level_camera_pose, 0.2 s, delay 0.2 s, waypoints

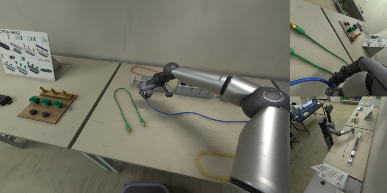R 3 456 399, -4 99 9, -100 -5 7, 7, tips 13 25 105, 20 43 105, 5 48 107, -8 36 47. Base. Head 0 49. Camera 1384, 0 75 66, 100 0 0
R501614350496599509400495507007t500500500i500500500m500500500r500500500 B500500500 E500500

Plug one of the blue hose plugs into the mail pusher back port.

R500619363496599510401495513000t501515495i499495498m499490495r500500499 B500501500
